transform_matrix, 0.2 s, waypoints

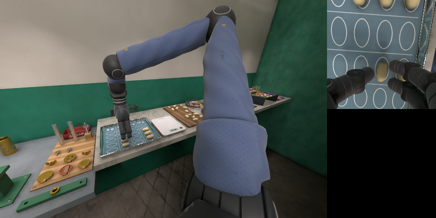R 559 -382 52, 0 -1 -100, -88 48 0, 21, tips 0 -23 177, 15 21 178, -15 21 178. Base. Head -56 22. Camera 106 -82 406, 51 -77 -38, -83 -56 0
matrix: -0.477 -0.879 0.001 0.559 -0.879 0.477 -0.007 -0.382 0.006 -0.004 -1.000 0.052; gripper: 0.021; thumb: 0.000 -0.023 0.177; index: 0.015 0.021 0.178; middle: -0.015 0.021 0.178
base: 0.000 0.000 0.000
head: -0.980 0.388

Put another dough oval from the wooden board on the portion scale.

matrix: -0.503 -0.864 -0.001 0.541 -0.864 0.503 -0.006 -0.423 0.006 -0.002 -1.000 0.071; gripper: 0.022; index: 0.015 0.022 0.178; middle: -0.015 0.022 0.178
